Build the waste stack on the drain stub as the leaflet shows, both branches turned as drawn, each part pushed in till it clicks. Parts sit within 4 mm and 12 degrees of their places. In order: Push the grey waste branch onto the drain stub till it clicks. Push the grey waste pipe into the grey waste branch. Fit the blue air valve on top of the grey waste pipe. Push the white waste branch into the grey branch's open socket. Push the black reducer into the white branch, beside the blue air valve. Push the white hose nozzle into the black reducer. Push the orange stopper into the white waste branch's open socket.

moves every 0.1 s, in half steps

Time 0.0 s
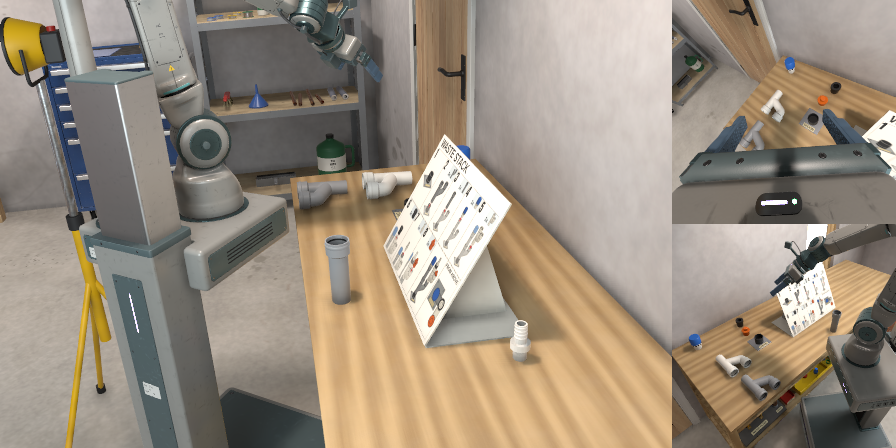C524 R508577635543567560572515432110e406502576

R500500500500500500460
R496510516500506498460
R491524539498512498479
R485538565497520496500
R482550578497524494500
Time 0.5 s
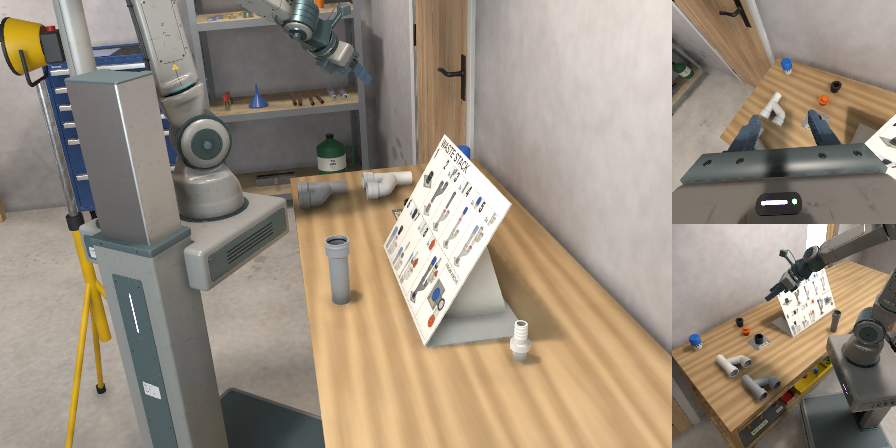C524 R506583645551567554564513424068e407501577

R477554582497526494500
R475554579497526494500
R472554575497526494500
R466558572497524494500
R462560570497524494500
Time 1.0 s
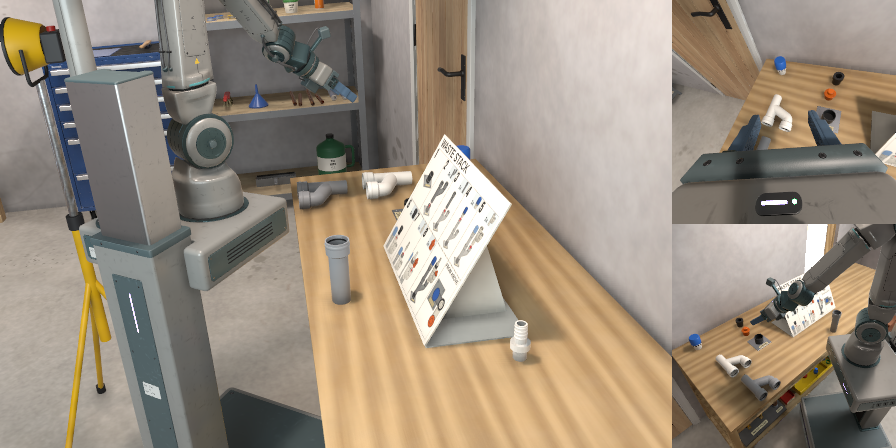C524 R498598666565565539546507411068e421500587

R459562569497524494500
R453564562497522494500
R448566558497520494500e576532599
R443570551497518496500
R440572542499516496500
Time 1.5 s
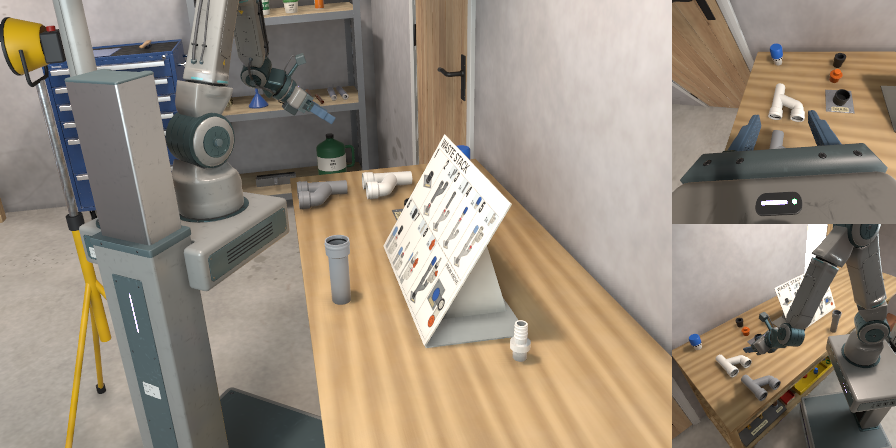C524 R486615680574563525530503405068e441507612

R435572536499514496500
R432572529499512496500
R429574521498512498500
R425576514498510498500
R430578509500508498500
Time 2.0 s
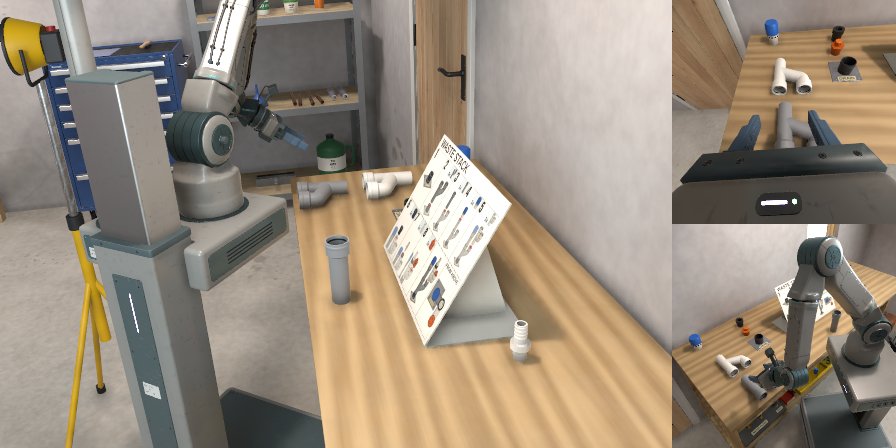C524 R465637687579560515518501402068e445523639

R441580506498508498500e491574586
R457574504498508500500e494572572
R476564501498508500500
R490544499500506500500
R498520500
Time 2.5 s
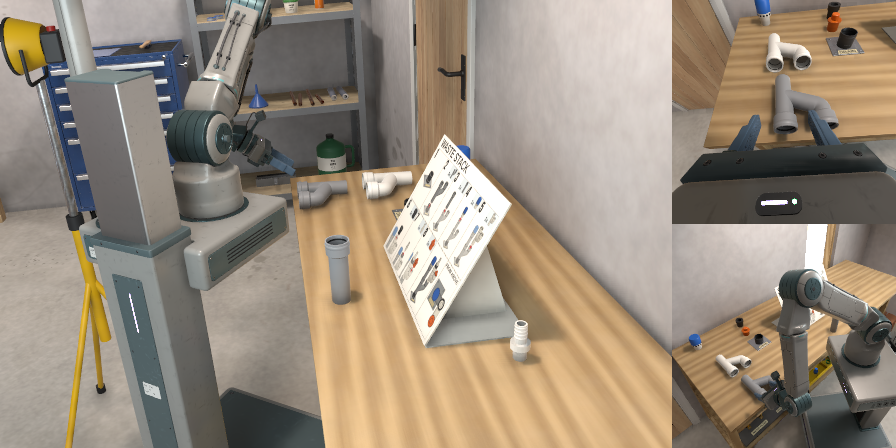C524 R457653688580559509511500401068e443539656

R500506500
R500502498500500500500
R500500500
hold
hold
R512526502
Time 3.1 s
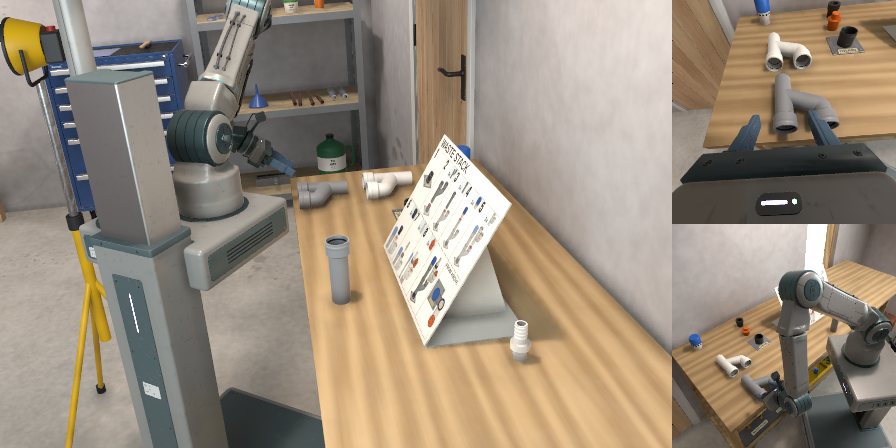C524 R457653688580559509511500401068e443540657

R526552505
R533568506
R532566504
R524554503
R518540502
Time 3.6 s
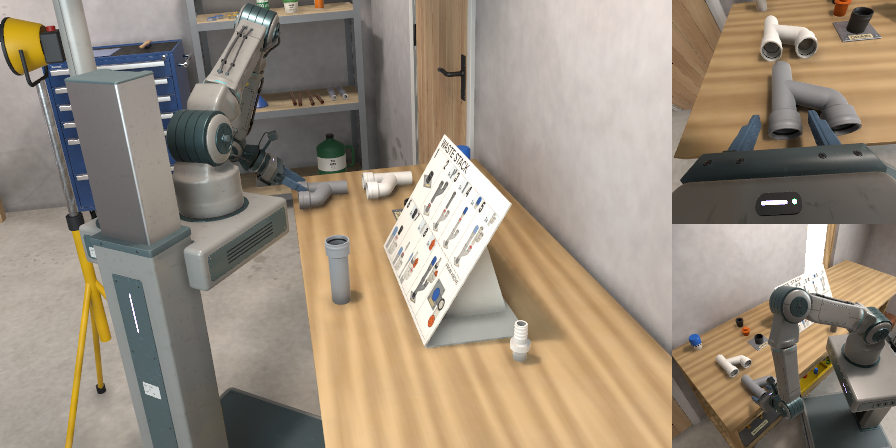C524 R465668689580559509511500401068e447552663

R510522501
R506510501
R502502500
hold
hold
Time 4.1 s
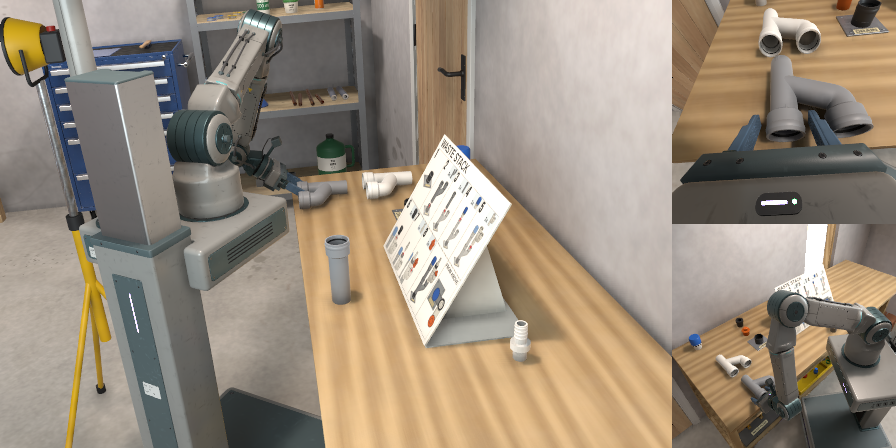C524 R466671689580559509512500401068e447555665

R500500500500500500460
R500500500500500500460
R500500500500500500460
R500500498500500500490
R502482498500500500490e507486491
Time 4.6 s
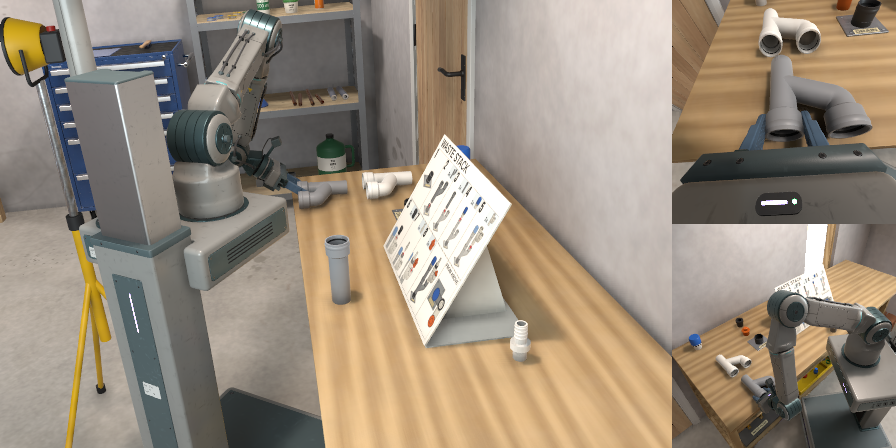C524 R466671689580559509512500401048e447555665

R504452501500500500490e509458475
R520426503499500504500
R540416505498500512500
R564420506498500518500
R582434509497500522500
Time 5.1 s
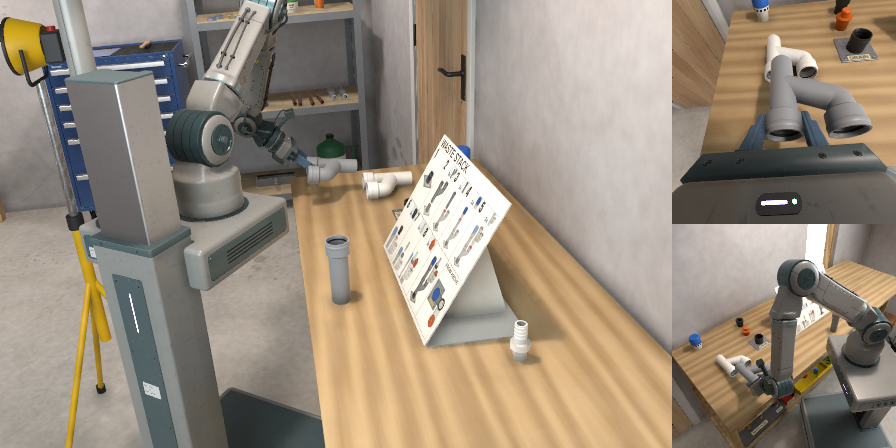C524 R474654690575565509512500401048e453538651

R590448508497500526500
R593452502498500530500
R592454492498498532500
R591456484498498534500
R590460476496500534500e556482415
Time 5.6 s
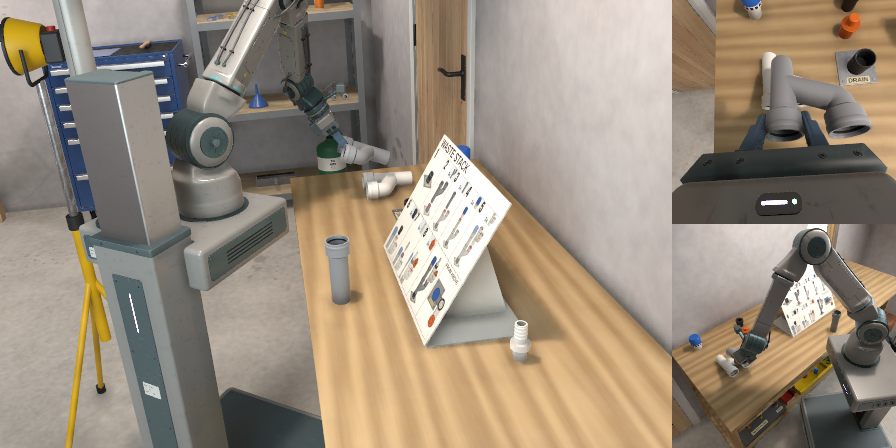C524 R501640689552585506511500401048e465525628

R589462465495500536500
R585468453495498538500
R580472444495498540500
R573476437495498540500
R568480428495498540500
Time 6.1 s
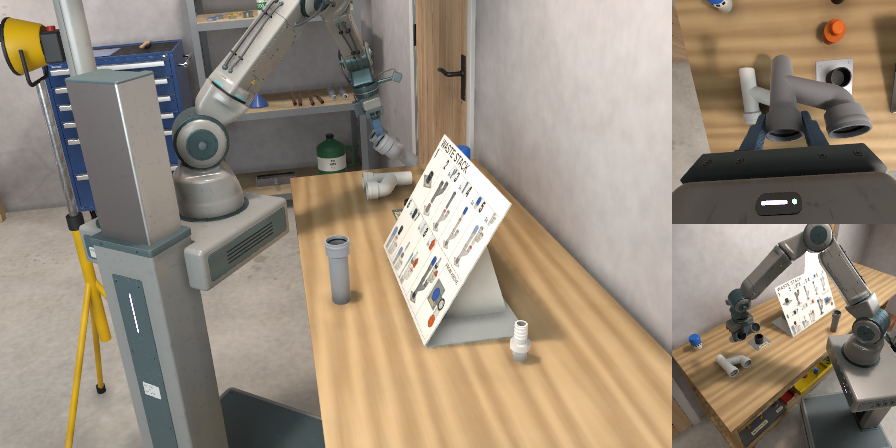C524 R522633675519598502512500401048e482527606

R563484422495498538500
R558488415497498538500
R552492410497498538500
R549496406495500538500
R547498403495500538500e545556448
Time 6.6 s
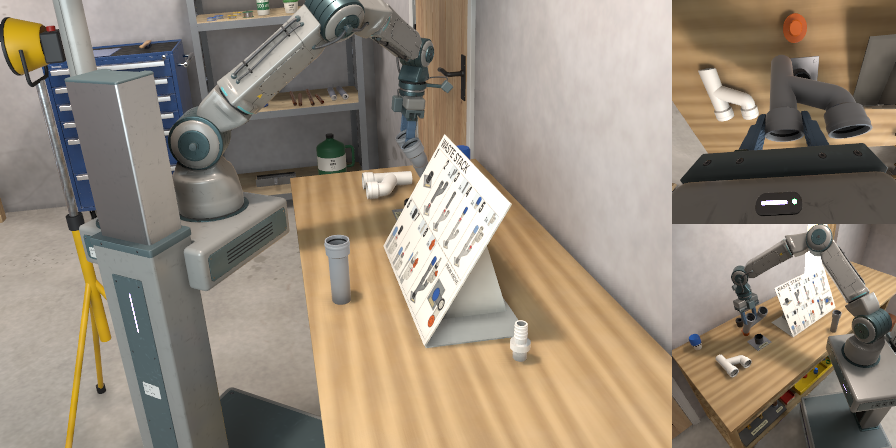C524 R537630651484599498512500401048e496537587

R545498403495498538500e545562451
R540498411496498534500e542568455
R532500428496500528500e534560468
R520500452496500518500e520540485
R511500477497500508500e508516497
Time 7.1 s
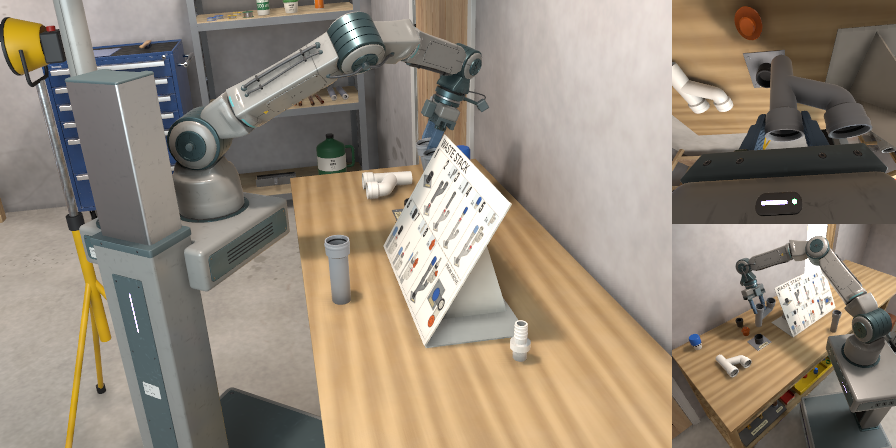C524 R545630632460592495512500401048e505552577

R503500492
R501500496500500502500
hold
hold
hold
hold
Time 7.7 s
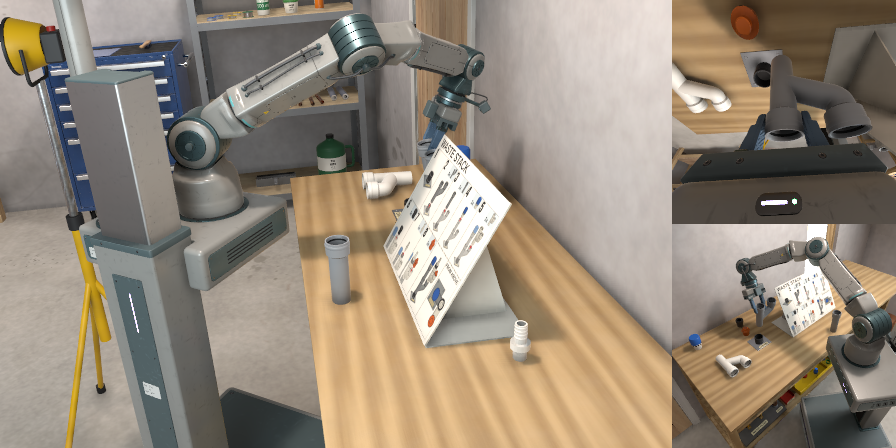C524 R545631631459591495512500401048e506553577

R483500522499500508500
R466500544498500518500
R458506555495500524500
R461510549497500522500
R476520529498500514500
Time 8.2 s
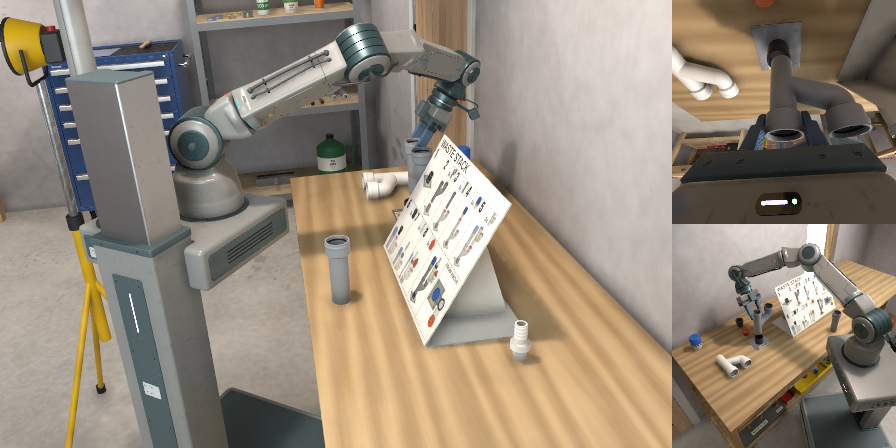C524 R537632642445583493512500401048e508558585

R490526511
R500526500
R500522500
R500522500
R500524500
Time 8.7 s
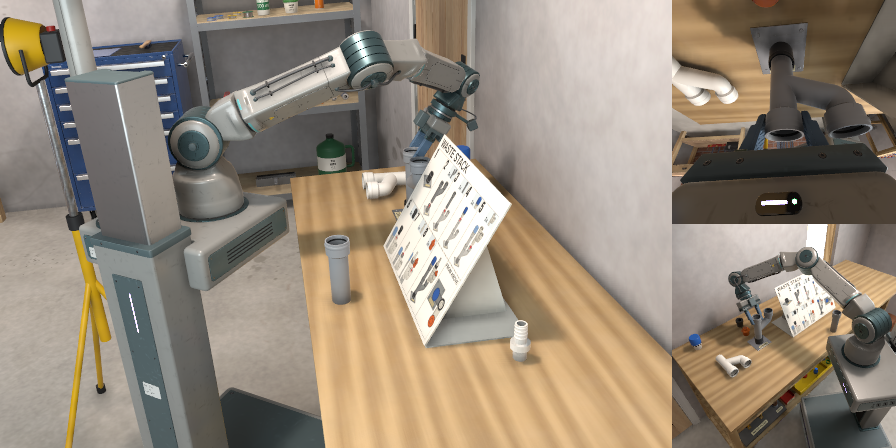C524 R536639642445583493512499401048e510562586

R500524500
R500524500
R500522500
R500518500
R500510500
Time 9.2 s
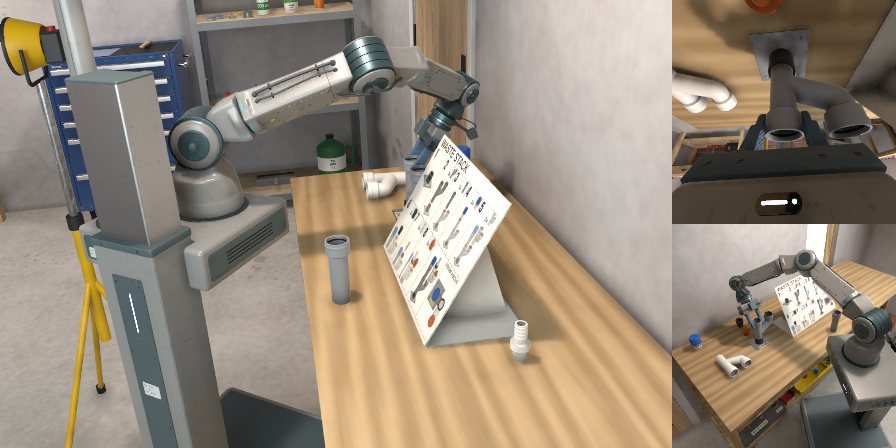C524 R536644643445583493512499401048e511565587

hold
hold
R500512500e505514493
R500518500e507520491
R502522500e507522493
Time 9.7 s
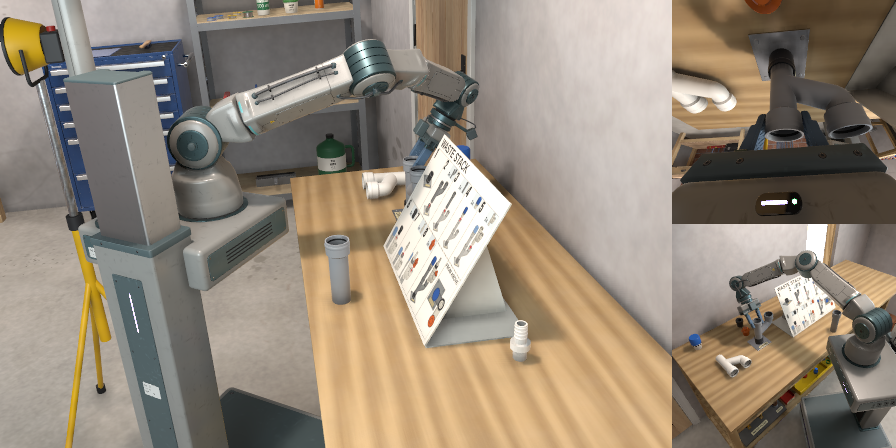C524 R536644643445583492512499401048e511567586

R502526500e507524491
hold
hold
R502516500
R502506500
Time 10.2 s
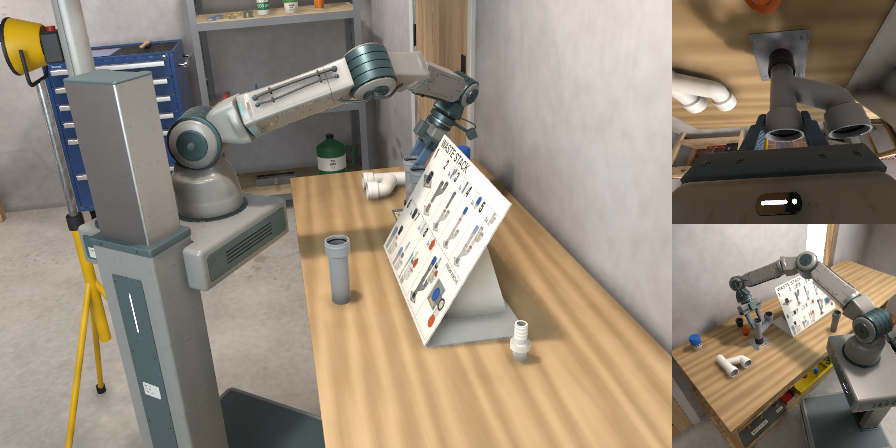C524 R536644643445583492512499401048e512568585

R502500500
R502494500
R502492500
hold
hold
R502492500502500500522
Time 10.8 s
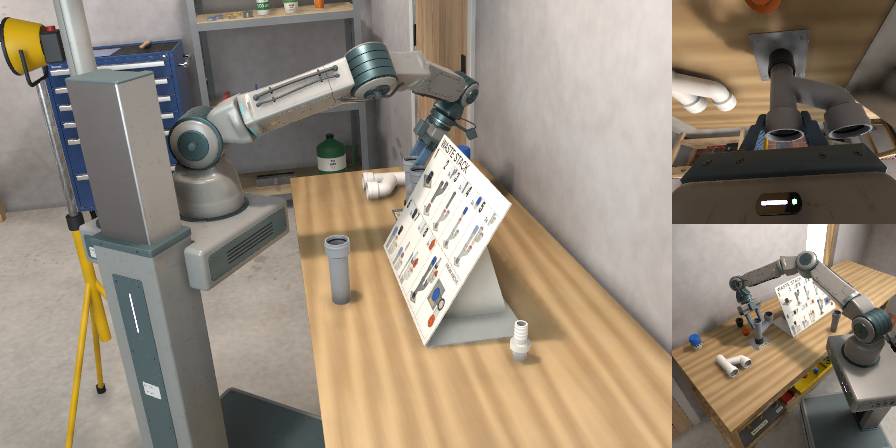C524 R536644643445583492512499401048e512568584

hold
hold
hold
R506486501
R518458500
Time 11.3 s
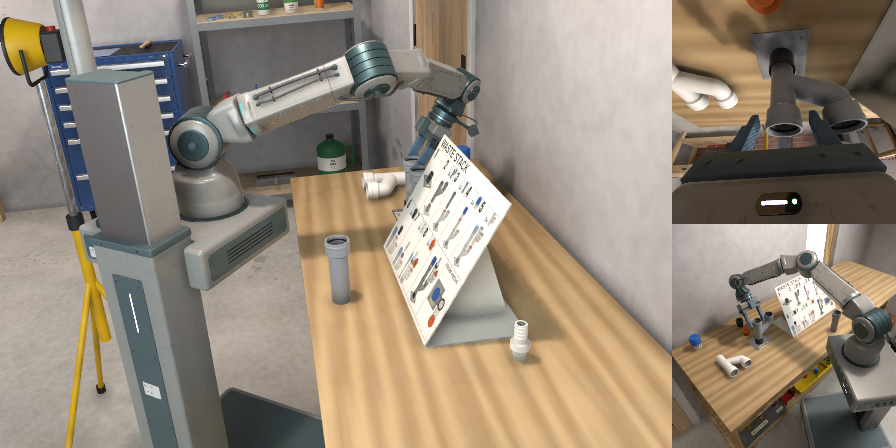C524 R537641643445583493512500401070e511567585

R510442489496506497500
R478446467489518490500
R447458445486526486500
R428472436484528484500e454420409
R424486437482530483500e449428415
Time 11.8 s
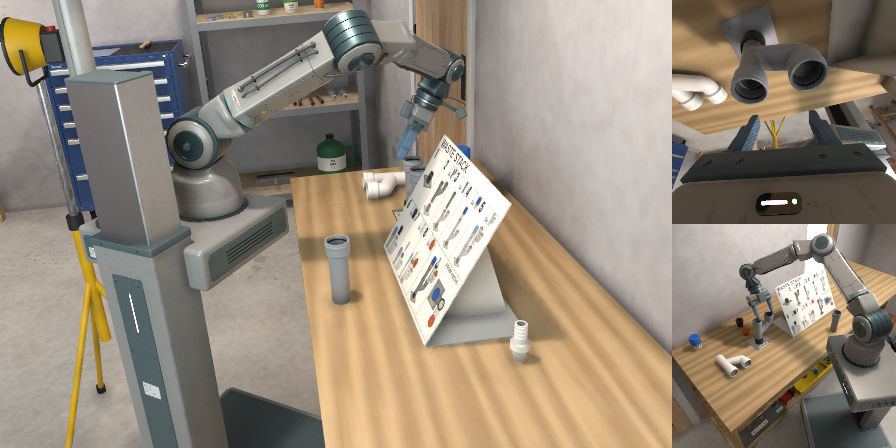C524 R529630633451587494496491401070e504550572

R428490436484530484500e440424432
R432490436484530484500e432420451
R436492437484530484500e428424464
R442494438482530483500e425428474
R446494436482530483500e423432484
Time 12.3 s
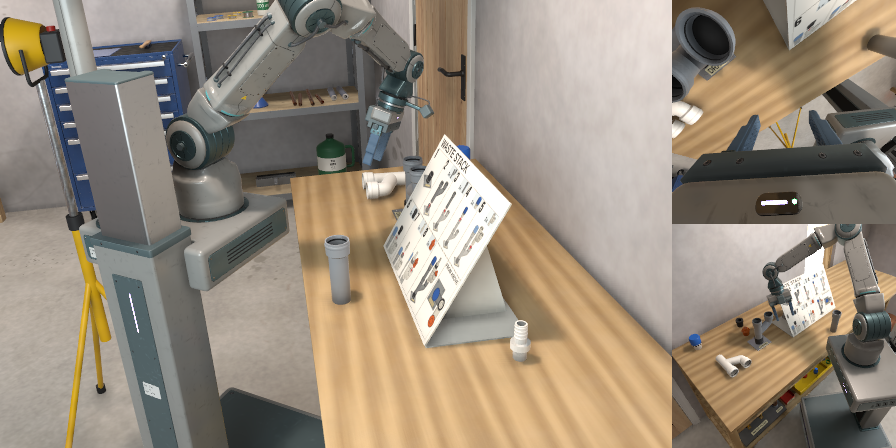C524 R512628616464593492466479408070e486530559

R452496437484530484500
R456496438484530484500
R462496438484530486500
R466496439482530485500
R470498439482528483500
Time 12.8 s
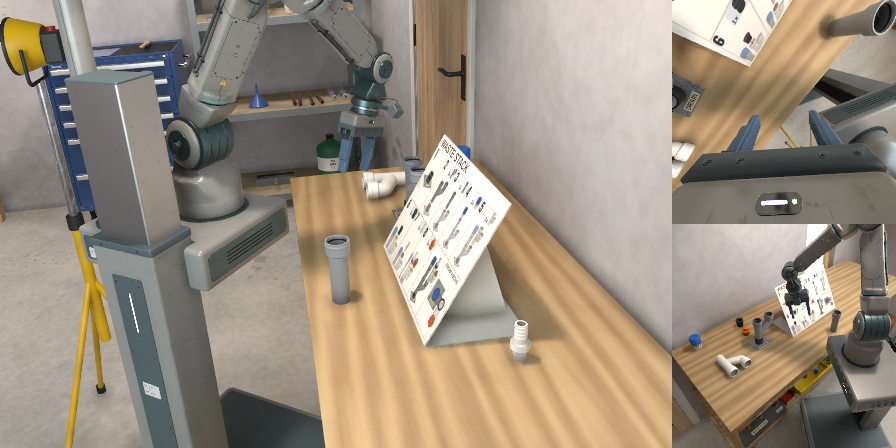C524 R500626598477596486437474427070e465514560

R472500440484528484500
R476500440484530484500
R480500439482530483500e446474525
R482500439482530483500e452478524
R486502440484530484500
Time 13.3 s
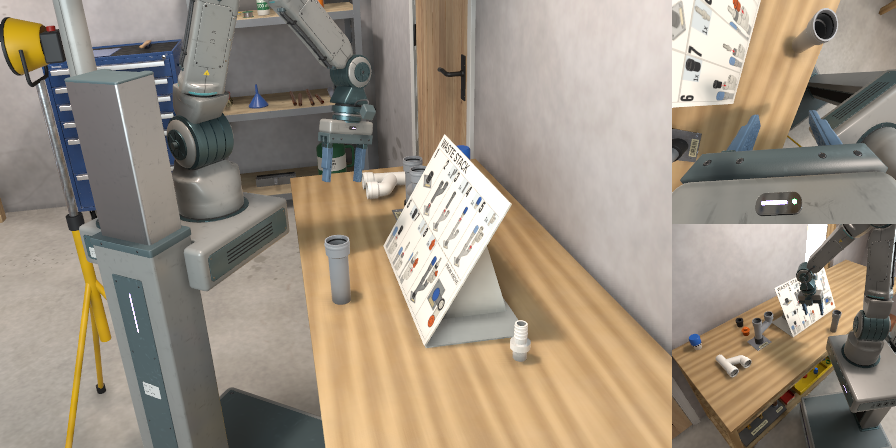C524 R494626582487596476416476452070e449506567

R490502440484530484500
R494502441482528483500
R494502441482528483500
R495504443482530483500
R497508445482530483500
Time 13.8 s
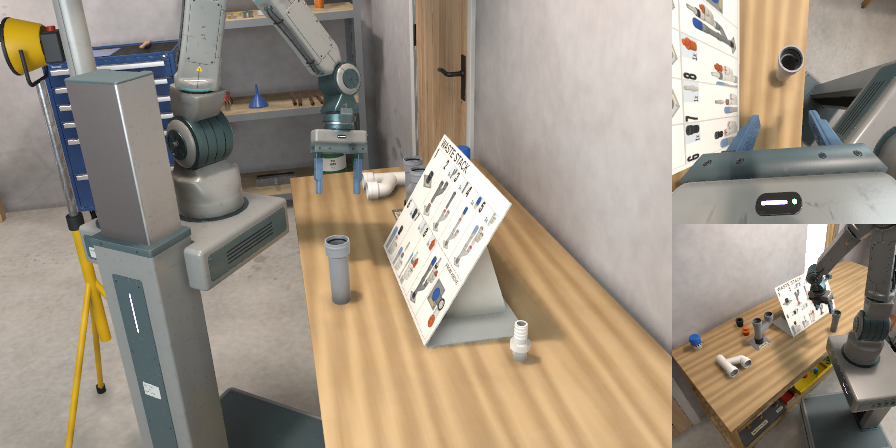C524 R492627566493593464403485480070e443504571

R499512447484530484500
R500516454484528484500
R499522462484528484500
R500528472486524486500
R500528484489518489500
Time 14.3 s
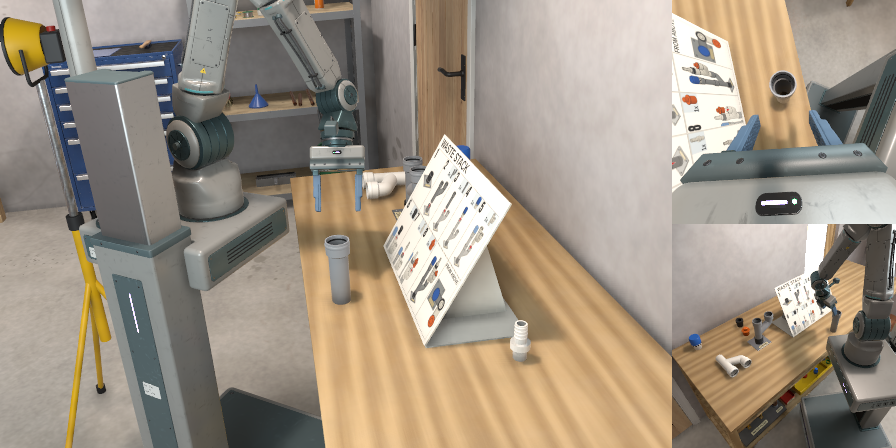C524 R492633556496588454400498505070e449506569

R501522494493512493500
R498512498497506496500
R498504498498502498500
hold
hold
hold
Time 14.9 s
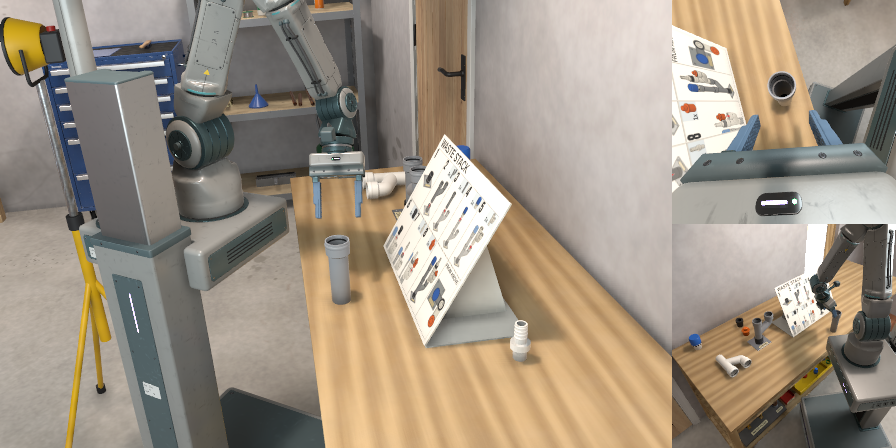C524 R492635555496587451400501509070e453507567

R499518478
R496538455
R494548441
R496546441
R496538451e528524457
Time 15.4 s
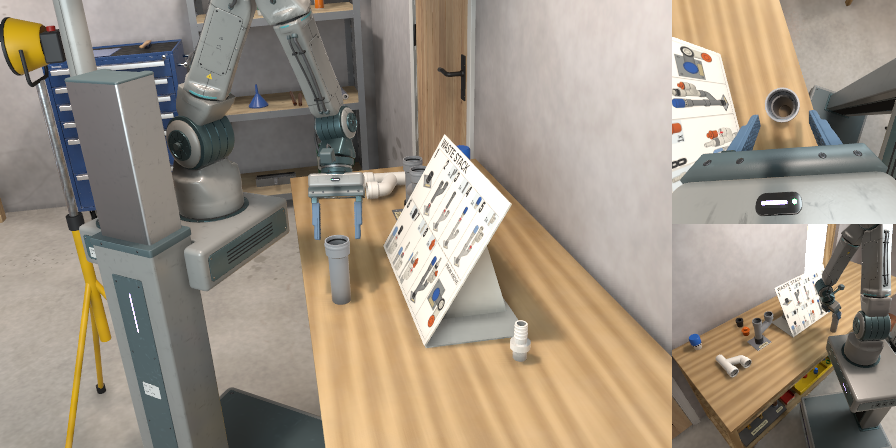C524 R491643545496587451400501509070e460512560

R497528463
R499516480
R499506494
hold
hold
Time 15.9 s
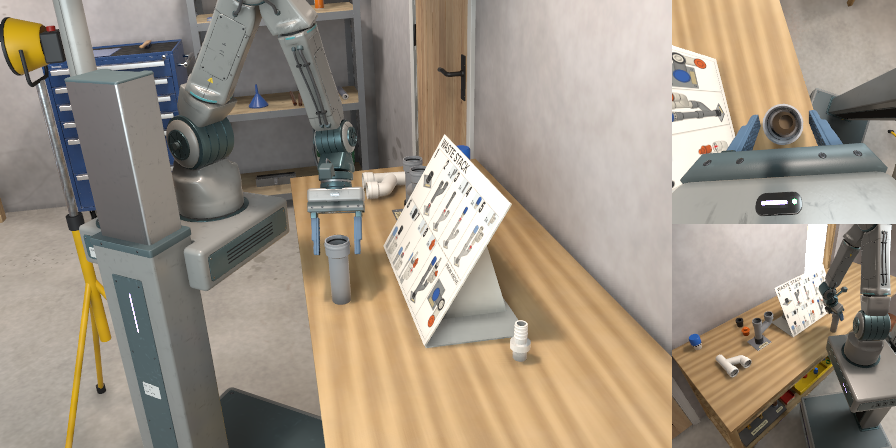C524 R491648539496587451400501509070e463515555

R500500500500500500460
R500500500500500500460
R500500500500502500460
R500500500500502500490
R502484500500500500490
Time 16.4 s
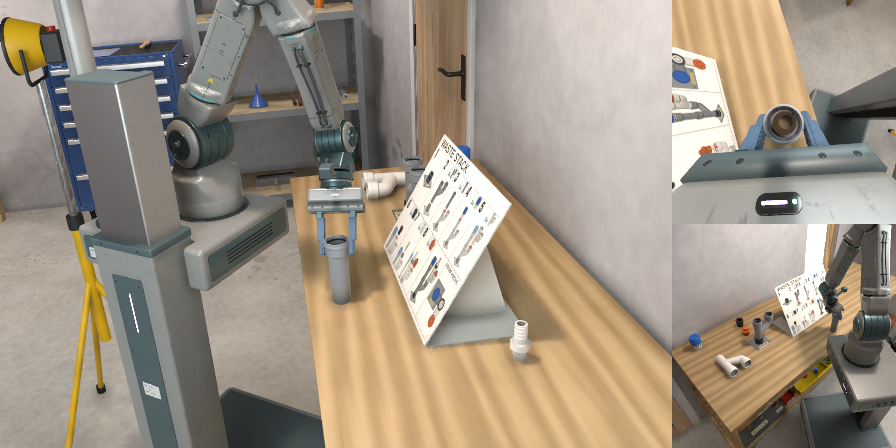C524 R491648539496587451400501510048e463515555

R501456504500498500490
R508434519500490500500
R520430545500480500500
R532442565500470500500
R538464576500466500500
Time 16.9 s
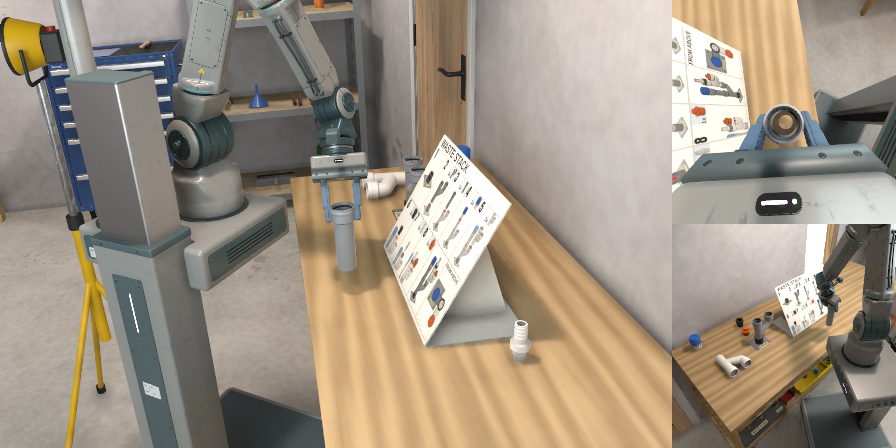C524 R496633549504587451400501493048e450506567

R540480580500464500500e495496524
R542486582500462500500
R540486582500462500500
R537484584500464500500
R537484584500464500500
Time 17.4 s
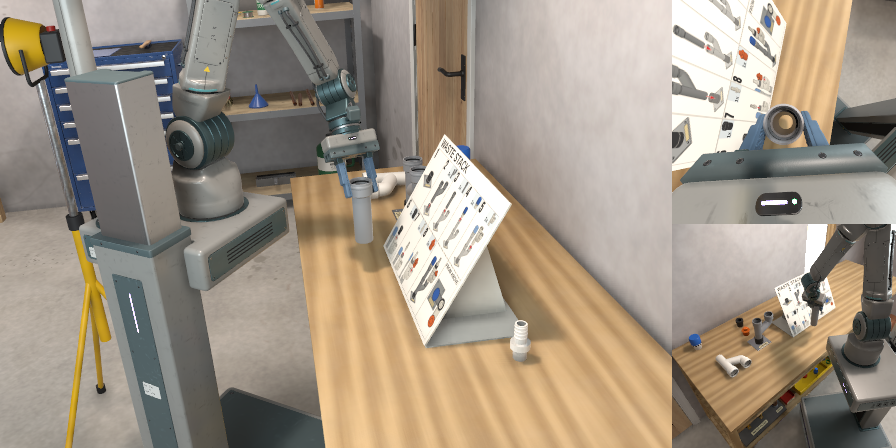C524 R506628571520587455408501460048e449505573

R537482584500462500500
R535480585500462500500e505502509
R533480585502464500500
R531480583502464500500
R529476587500462500500
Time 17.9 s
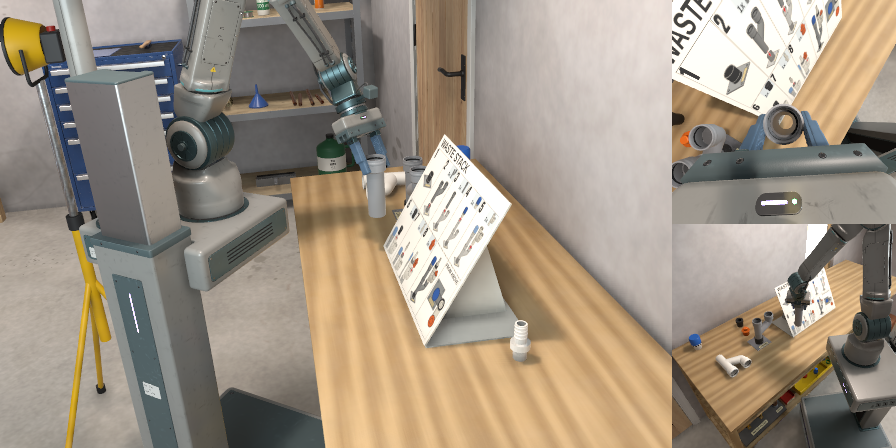C524 R514624592532587464425500434048e451506577

R527474588500462500500
R525474586500464500500e509502507
R523472586500462500500e510502503
R521468587502462500500e505502505
R516464589502464498500e503500506
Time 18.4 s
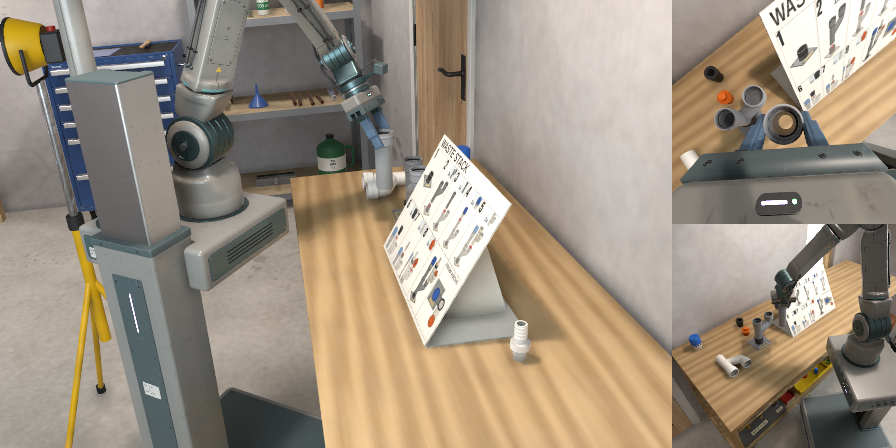C524 R521615618543587478455500411048e453506579

R512462588500464498500
R509460586500462500500
R505458585500464500500
R502460579500468500500
R501468565500474500500
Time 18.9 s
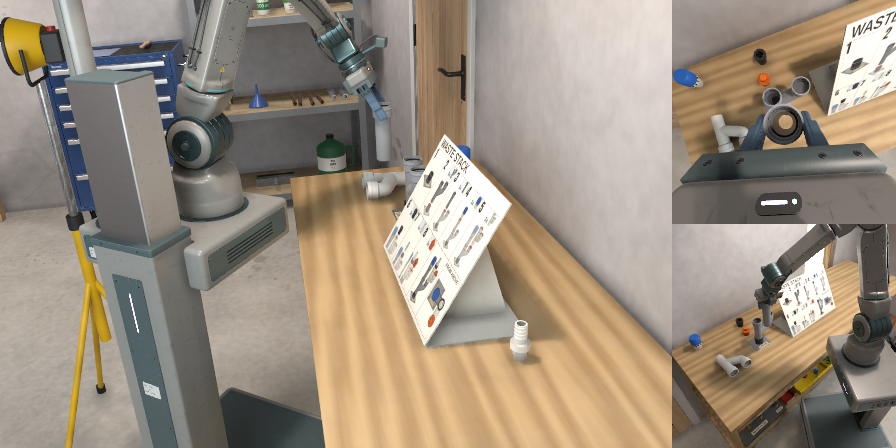C524 R523605640548587492484500401048e454506581

R502480543502482500500
R501490522502490500500
R501496508500496500500
R500500502
hold
hold
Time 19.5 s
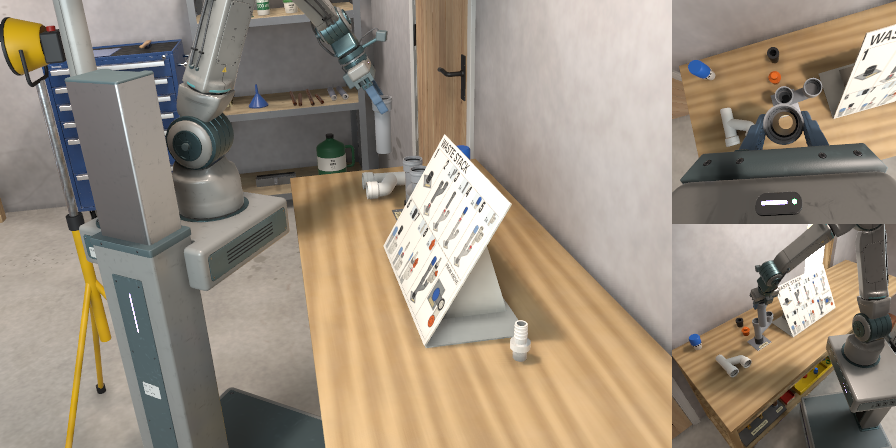C524 R523603644549587496491500400048e455507582

hold
hold
R527502497e527512492
R555502495e548522486
R573504494e556526487
R571504493498500500500e551526493
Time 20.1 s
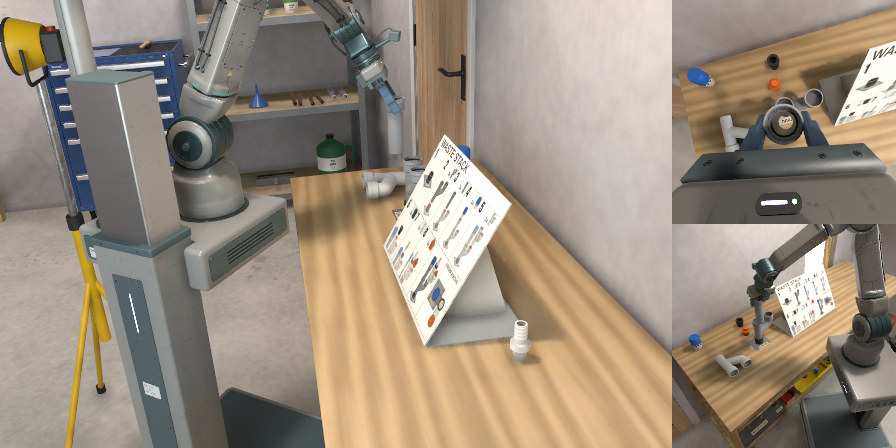C524 R530603643548587495491500400048e463510579

R551512497e543524498
R533522498
R514524498
R504522501
R500522502
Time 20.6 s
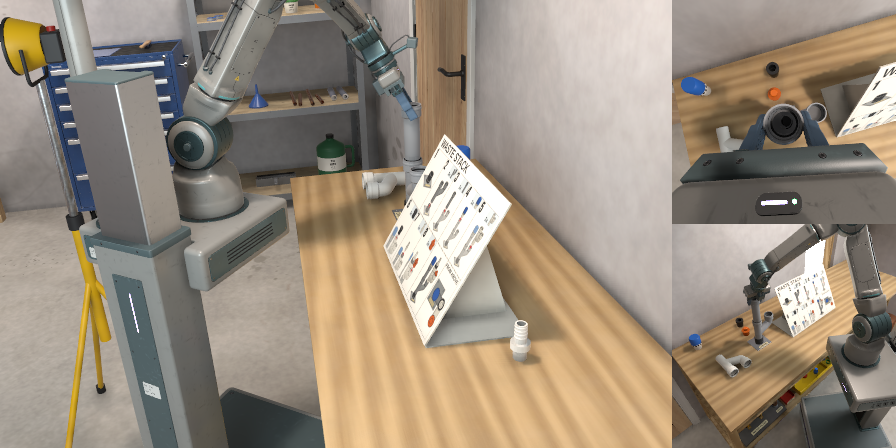C524 R540608643549587494491499400048e471515580

R500522502
R498524500
R498524498
R498522500
R500518500
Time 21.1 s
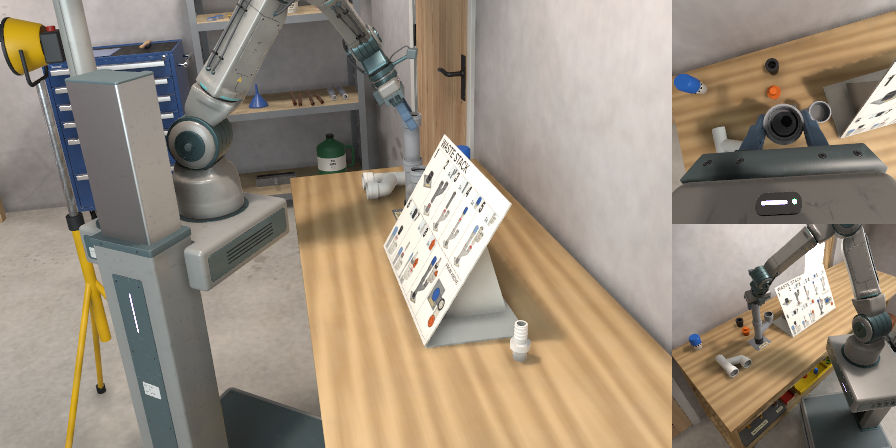C524 R540615643549587494491499400048e474517581

R500510500
R500506498
hold
hold
R500512500
R500518500
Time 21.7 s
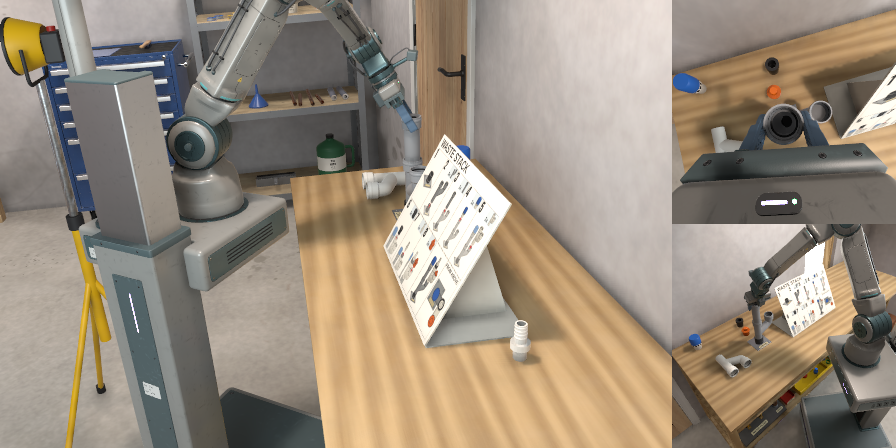C524 R540616643549587495491499400048e474517581

R500522500
R500528500
hold
hold
R500518500
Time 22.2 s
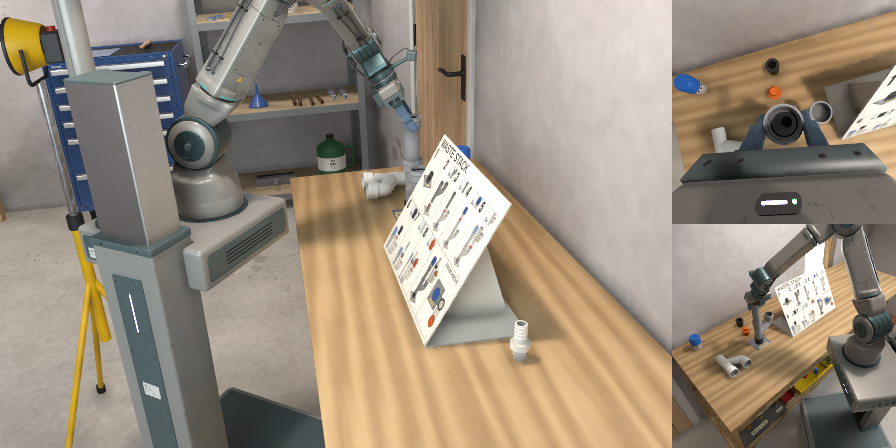C524 R540616643550587495491499400048e474517582

R500510500
R500502500
R500496500
R500494500
hold
hold
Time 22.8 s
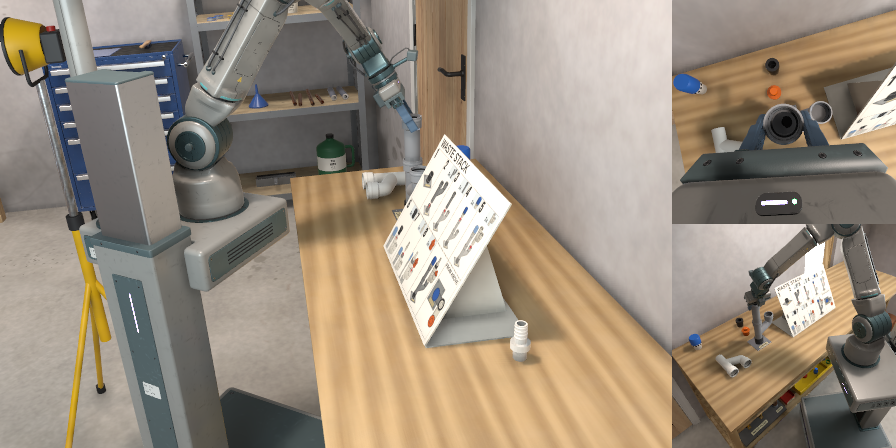C524 R540616643549587495491499400048e474517581

R498494500498500500534
hold
hold
R500500500500500502500
R486496502e497498496
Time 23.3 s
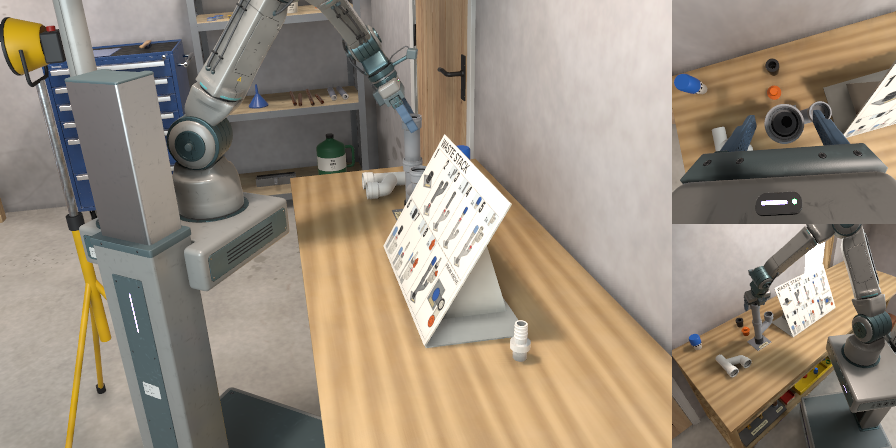C524 R540615643549587495491499400082e473516581

R461486503
R440478514
R429476531500498498500
R442490555501496496500
R473510579501496494500e530518544
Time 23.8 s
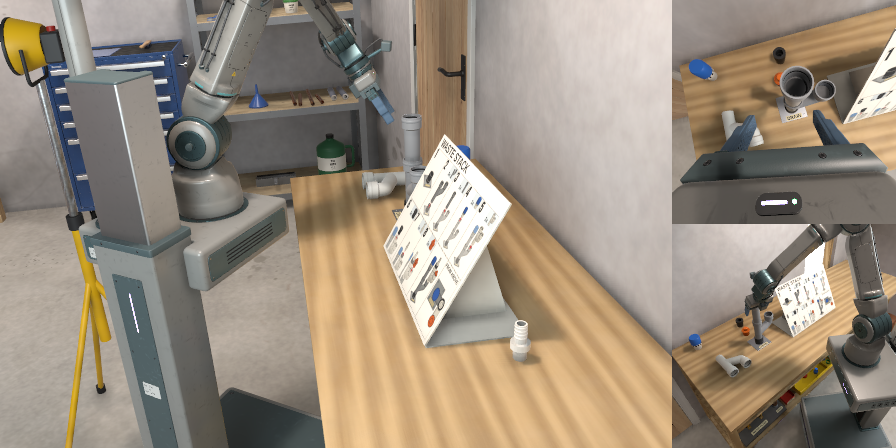C524 R526610652551586496493500400082e465512585

R503528595499494494500e563542557
R523536598501494492500e568552564
R532538593501492492500
R539538588501492490500
R547540585501492490500
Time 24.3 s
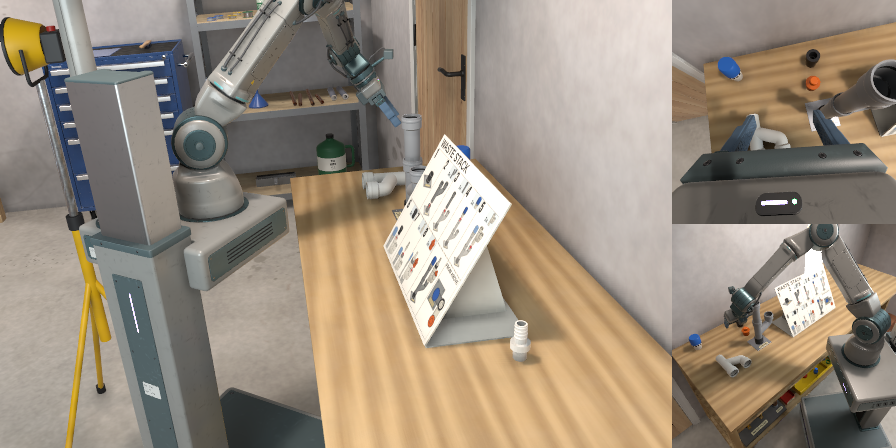C524 R533620677557582499499500400082e481525601

R554542582501492490500
R558542576501492490500e543568558
R563542573501492490500e539570554
R567542571501492490500e533570553
R570542568501492490500e527572552
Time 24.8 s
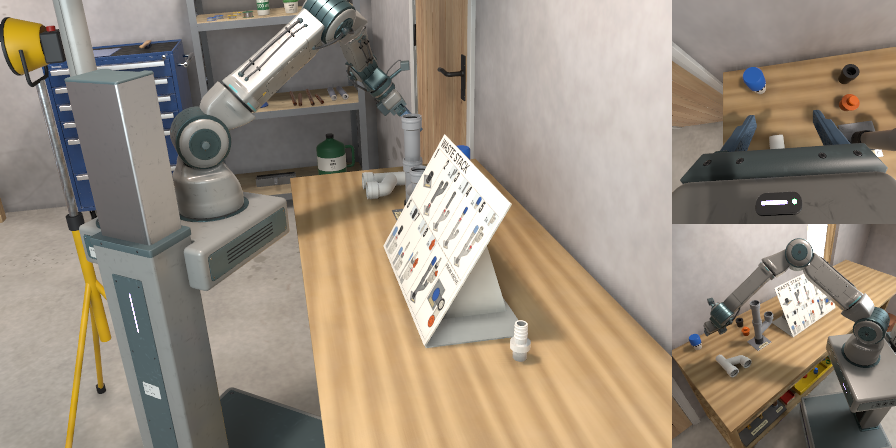C524 R549632697564577503506499400082e492542617

R572542566503492490500
R574542562503492490500
R573542560501492490500
R571546556501492490500
R559544544501494492500
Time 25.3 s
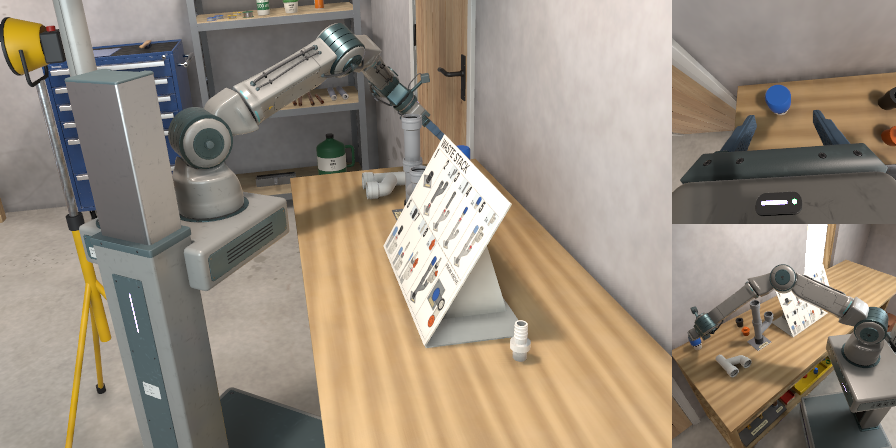C524 R565642712569572508512499401082e496564631

R541540528501496494500
R524528515
R511514506
R504504501
hold
hold
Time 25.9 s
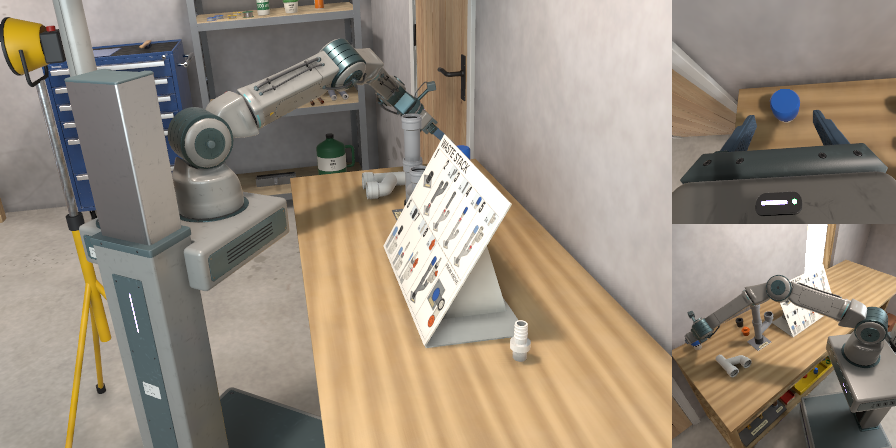C524 R571649716571570509514499401082e496573636

R520518501
R538538503
R550554505
R548552506
R540542505
